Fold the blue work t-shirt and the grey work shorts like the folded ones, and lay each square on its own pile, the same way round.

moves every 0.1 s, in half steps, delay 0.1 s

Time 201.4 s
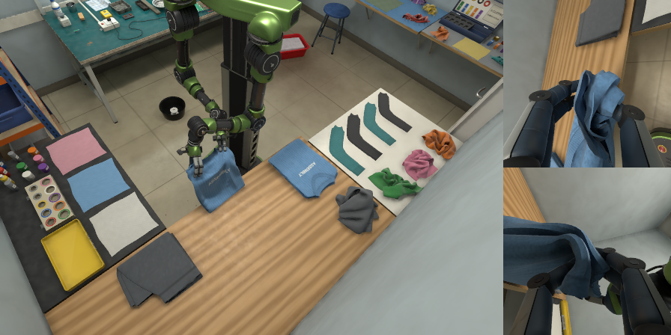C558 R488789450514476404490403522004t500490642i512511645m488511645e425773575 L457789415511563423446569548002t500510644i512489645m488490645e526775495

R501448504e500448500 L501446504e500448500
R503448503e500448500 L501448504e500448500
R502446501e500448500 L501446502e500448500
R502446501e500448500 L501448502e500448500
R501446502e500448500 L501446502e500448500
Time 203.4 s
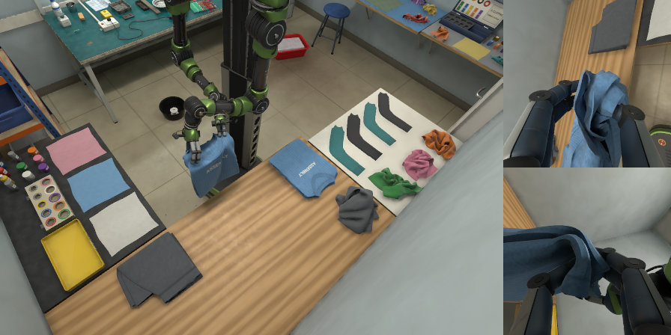C558 R488760450514476404490403522004t500490642i512511645m488511645e425742574 L457760415511563423446569548002t500510644i512489645m488490645e526744496

hold
hold
hold
hold
hold
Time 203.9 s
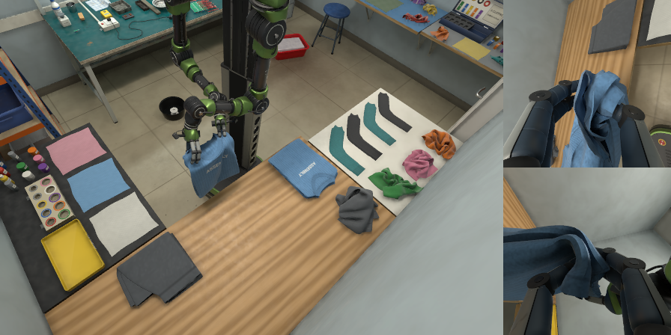C558 R488760450514476404490403522004t500490642i512511645m488511645e425742574 L457760415511563423446569548002t500510644i512489645m488490645e526744496

hold
R501498502500498500500
R501498504502498501500 L502498501501498502500
hold
R499498504503496503500 L504496501501496502500
R499498504 L506496500502494501500
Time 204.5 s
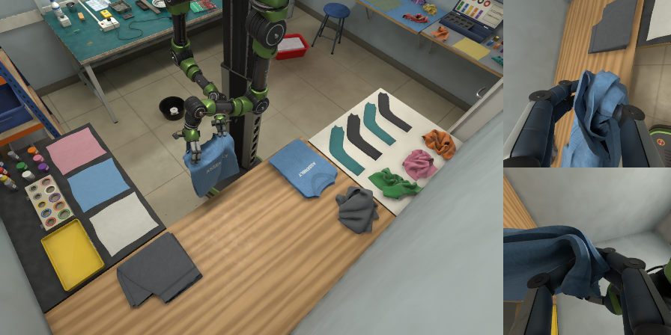C558 R488760451515477404490403521004t500490642i512511645m488511645e425742575 L457760415512563423445568548002t500510644i512489645m488490645e526744496

R497498505503494503500 L508496500502494501500
R500498506503492503500 L508498498503492503500
R500498506504492505500 L508498498503492503500
R500496506504490507500 L510498497503490503500
R498496507506490507500 L510496499503490503500
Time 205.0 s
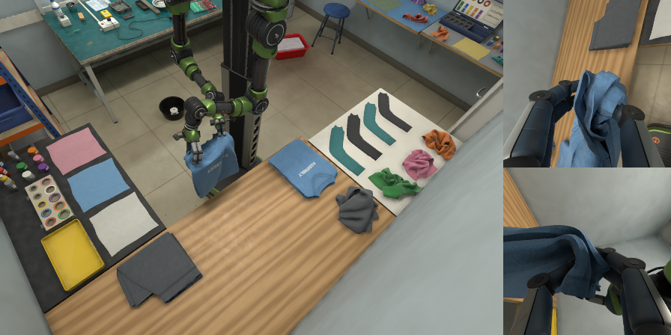C558 R487760451521480404492402518004t500490642i512511645m488511645e424741577 L459760414515565425441566546002t500510644i512489645m488490645e526744495

R496498507506488507500 L512496499503488503500
R496498509507488509500 L514496498504488505500
R496496509507488509500 L514498498504486505500
R496496509507486510500 L516498498504486505500
R496494507507484510500 L516496498506484507500
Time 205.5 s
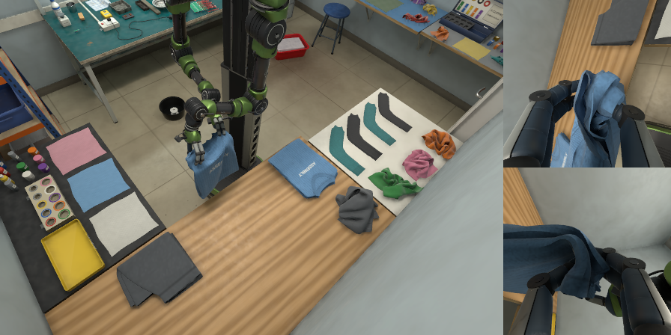C558 R486760453530487405496401513004t500490642i512511645m488511645e424741580 L461760413519567429435563542002t500510644i512489645m488490645e525744495

R496496507508484512500 L518496497506484507500
R496494507508482512500 L519494495506482507500
R496496509508482514500 L520496496504482507500
R496496509508482514500 L520494496504482507500
R496496509508482514500 L520496498502482508500
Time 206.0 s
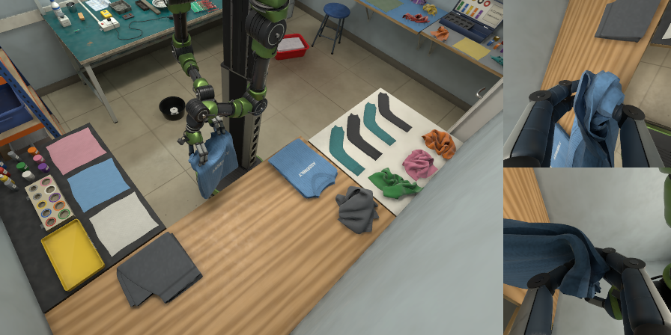C558 R486760454542496409504400507004t500490642i512511645m488511645e425740583 L465759412525571434428559536002t500510644i512489645m488490645e524744494

R496494507508482514500 L522496496504482507500
R496494507506482515500 L522496498502482508500
R495494505506482515500 L522494498502482508500
R495496505506484515500 L522494498502480508500
R495494505506484515500 L522496498502482508500
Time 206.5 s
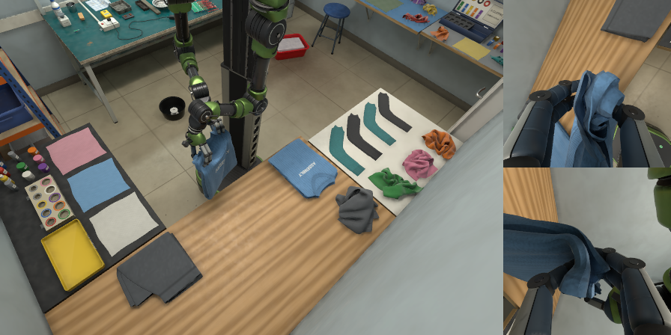C558 R485759455554506416514401502004t500490642i512511645m488511645e428740584 L470759411529574440420554528002t500509644i512489645m488490645e525744494

R496494507505482517500 L522496498502482506500
R495494505505482517500 L523496500502482506500
R497494505505482517500 L525494499502482506500
R497494503505484517500 L525494501502482506500
R497496505505484517500 L525496501502482506500
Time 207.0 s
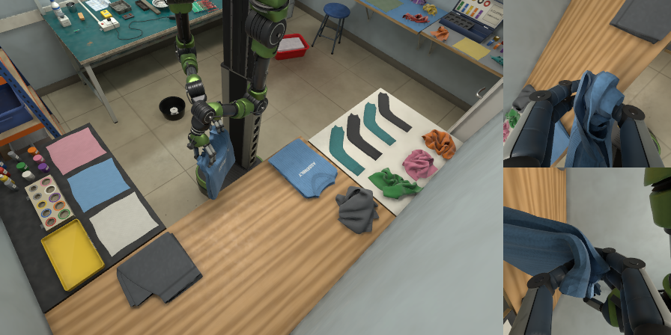C558 R484758456563516424526403501004t500490642i512511645m488511645e431741582 L474758410533577445415549517002t500509644i512489645m488490645e525744494

R497496505503484518500 L525496501500482506500
R499494504503482518500 L525496501500482506500
R499494502504482520500 L526494503499482504500
R499494502504484520500 L526494503499482504500
R499494502502484520500 L526494503499482504500
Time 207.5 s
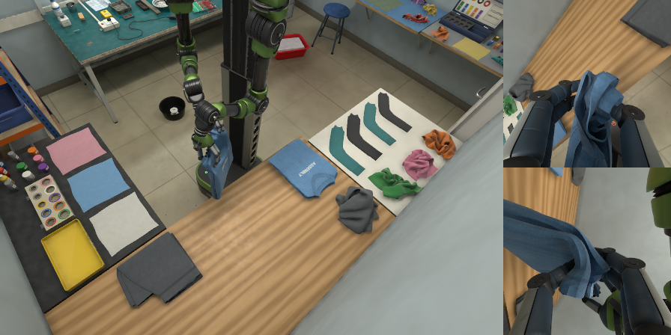C558 R483758457569527433539408502004t500490642i512511645m488511645e433742578 L480758410537579450411546506002t500509644i512489645m488490645e526744495

R501492502500484521500 L525494501499482502500
R501492502500482521500 L526494503497482503500
R501494502500484521500 L526494503497482503500
R501494502500484521500 L526494505497482503500
R502494501500484523500 L526494505499482502500
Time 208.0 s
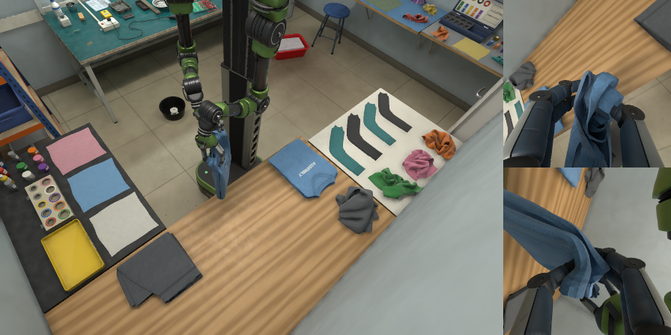C558 R483757457571538442551415507003t500490642i512510645m488510645e434743573 L485757410541579455410543493002t500509643i512489645m488490645e527744496

R502492501498484523500 L526494505498482501500
R502492501498484521500 L528494504498482501500
R502494501498484521500 L528494504496482501500
R502492501496482522500 L529494506496482501500
R504492501496482522500 L527494507496482501500
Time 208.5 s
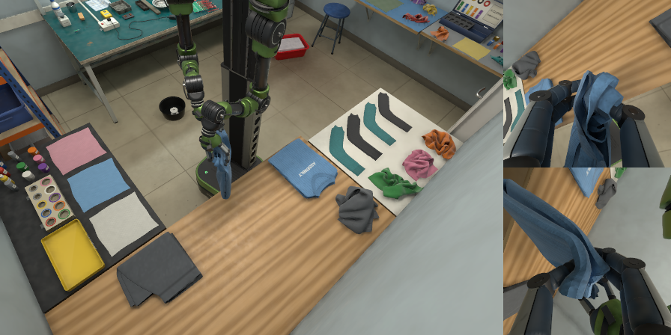C558 R483756457571549450563424514003t500490642i512510645m488510645e435744567 L491756411546579459411542481002t500509643i512489645m488490645e528744497

R504492499494484523500 L529494506496480501500
R504492499494484523500 L527494507496480501500
R504494499494484523500 L529494506498482499500t500481490
R504492499494484523500 L527494507498482499500
R504492499494484523500 L529494506498482499500
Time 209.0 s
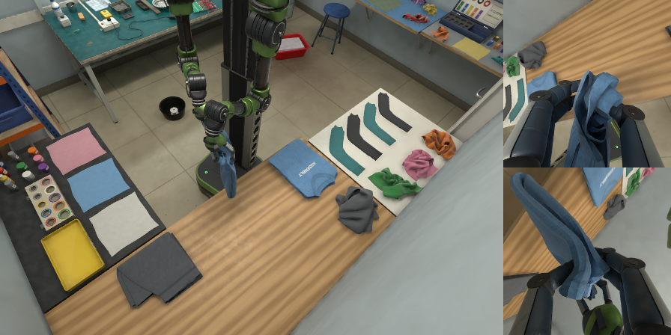C558 R484755456568559456572436526003t500490642i512510645m488510644e436744562 L497755412551578464415541468002t500509643i512489645m488490645e529744499

R504492501492484523500 L527494507496482499500
R506492500491484521500 L527492509498482499500
R506494498491486521500 L526492509498482499500
R506494498493486519500 L523492508498484499500
R504494499492488517500 L523494506497486497500
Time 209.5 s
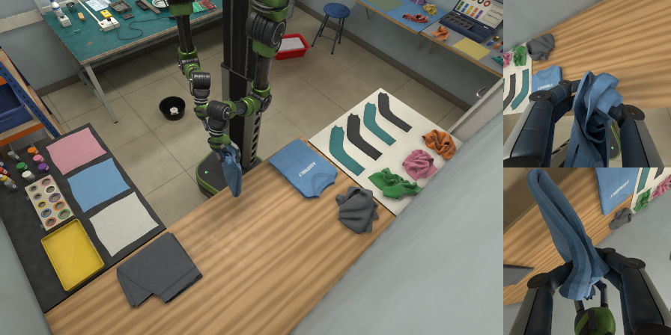C558 R485754456562568460578450537003t500490642i512510645m488510644e437744559 L503754413556577470420541456002t500509643i512489645m488490645e530744500

R504494499492488515500 L521494507497486497500
R504494499492490515500 L519496507498488499500
R504494501491490513500 L517496508498488499500
R504496501493490512500 L516496506498490499500
R502496501495492510500 L514496506498490499500
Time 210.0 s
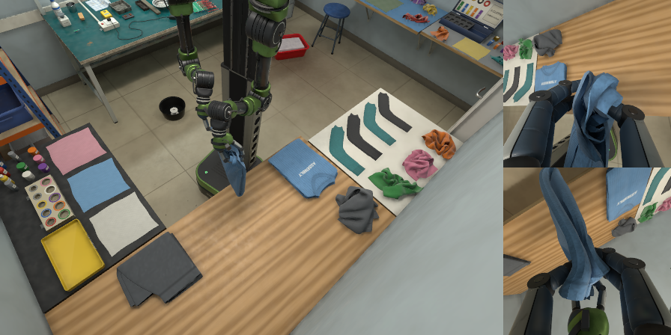C558 R486753455558572462580461547003t500490642i512510645m488510644e438744557 L507753414560576474425541448002t500509643i512489645m488490645e530744500

R502496501495492510500 L514496506498492499500
R502496501494494508500 L512496505499492498500
R502496501496494507500 L510496505500494500500
R502498501497496505500 L505496505500494500500
R502498501497496505500 L505498505
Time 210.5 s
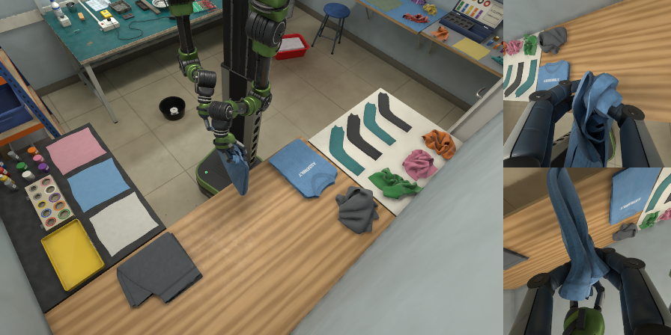C558 R486753455555574462579468552003t500490642i512510645m488510644e438744556 L510753415561576477429541444001t500509643i512489645m488490645e530744500

hold
L503498503
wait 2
R499498502
hold
R497498505 L499498504
hold
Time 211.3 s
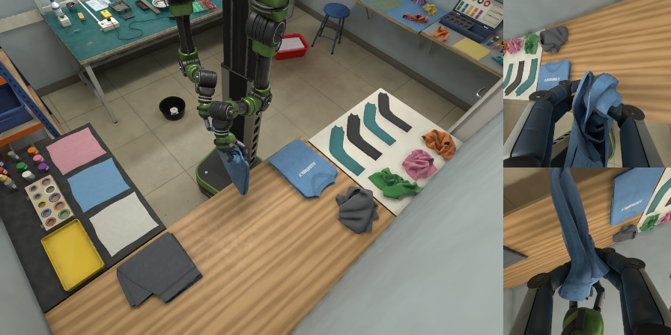C558 R486753455554575462579470553003t500490642i512510645m488510644e439744556 L511752415562576478429541443001t500509643i512489645m488490645e530744501

hold
hold
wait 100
B501499503
B502499508
R499498502 B504497514
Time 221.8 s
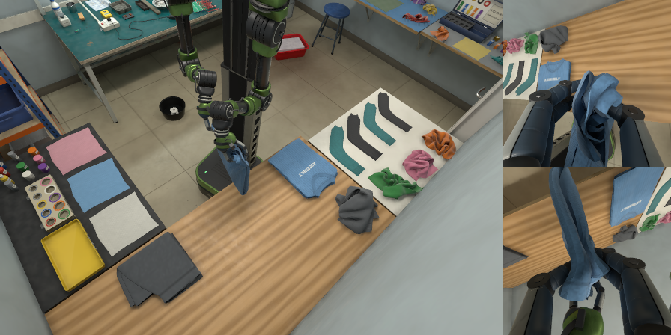C558 R486753455554575462579470554003t500490642i512510645m488510644e438744556 L511752415562576478429541442001t500509643i512489645m488490645e530744501

B506496521
B508495527
B509494534
B511493539
B513492545
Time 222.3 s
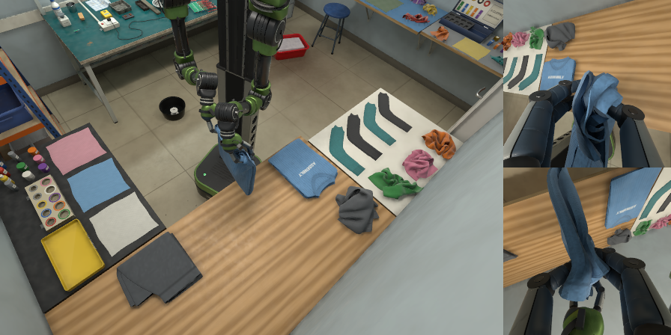C558 R490752453558575468573470561003t500490642i512510645m488510644e434744550 L519752415564576484435541436001t500509643i512489645m488490645e530744502

B515491551
Rt500517492 B516490557
B517489561
Ri500486494 B518488565
B520487570
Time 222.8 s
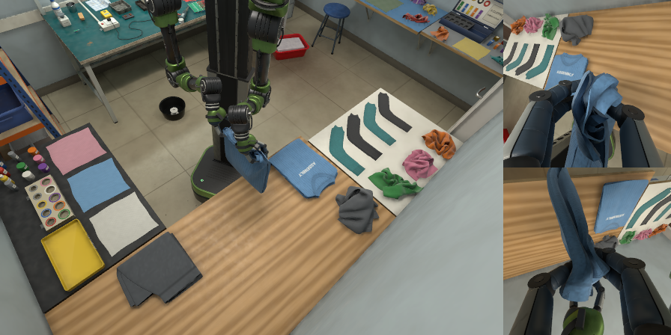C558 R500752450563575480560470574002t500491642i512510645m488510644e426744535 L535752419565576497449541425001t500508643i512489645m488490645e530744506

B521487574
B522487578
Rt500517492 L501498502499498498500 B523486581
L501498502 B524486583
B525485585
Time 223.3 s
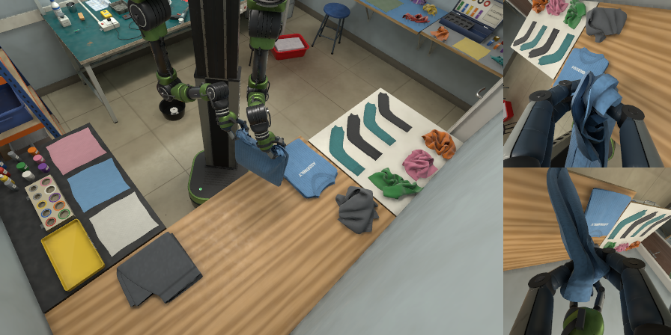C558 R514752449566575498537470588002t500491642i512511645m488510645e420744511 L556752429564575515472541413001t500508643i512489645m488490645e527744511

Ri500485493m500486494 B525485587
Rt500517491 B526485589
Li500516493 B526485590
B526485590
Lm500515493 B526485590
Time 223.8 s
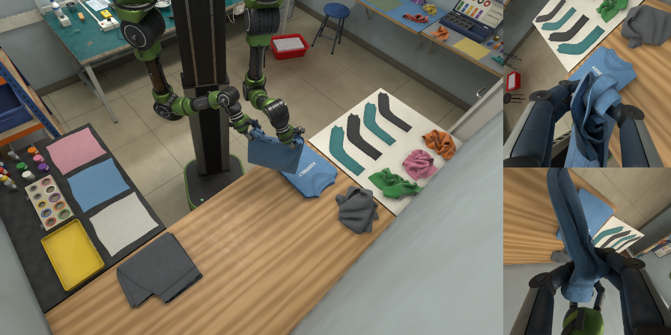C558 R530752452564575518508470595002t500492642i512511645m488510645e421744482 L576752446556575535501541409001t500508643i512489645m488490645e523744515

B526485589
B525485588
B525485587
B524486585
B524486582
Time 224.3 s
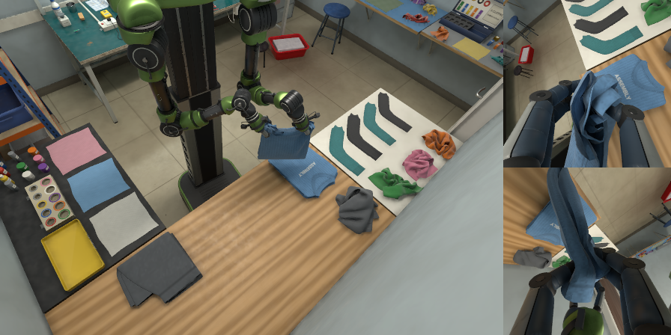C558 R544752461555575537478470593001t500492642i512511645m488510645e431744455 L590752470542575551530541414001t500508643i512489645m488490645e517744518

B523486579
B522487576
B520488572
B519488568
B518488564
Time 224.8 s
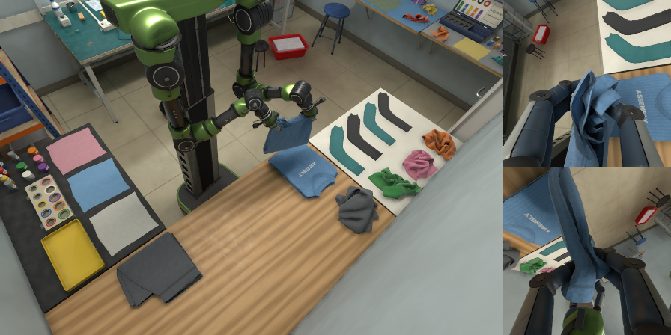C558 R553752471542575551453470583001t500492642i512511645m488510645e447744434 L595752492527575560552541425001t500508643i512489645m488490645e512744520

Rt500516492 B517490559
B515491554
B513491548
Ri500484493 B512492542
B511493537
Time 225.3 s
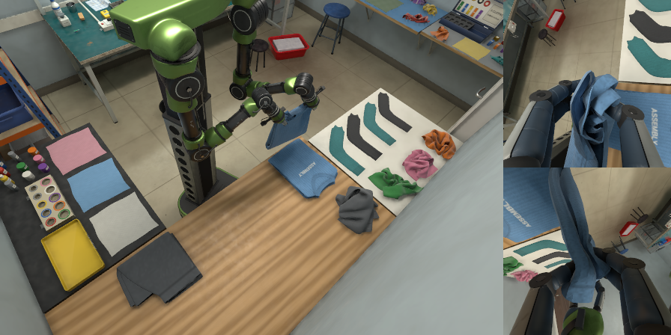C558 R558753480531575558438470572001t500492642i512511645m488510645e462744422 L595752509514575564566541437001t500508643i512489645m488490645e508744520

B509494531
B506495525
B505497518
R496498501 B503498511
B502499505
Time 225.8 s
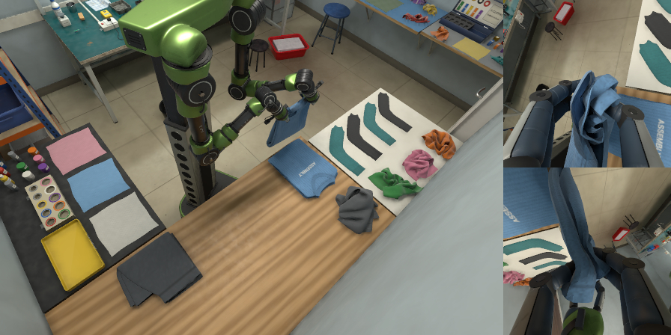C558 R560752485526575561431470566001t500492642i512511645m488510645e470744418 L593752517508575566571541444001t500508643i512489645m488490645e506744519

hold
hold
hold
hold
hold
hold
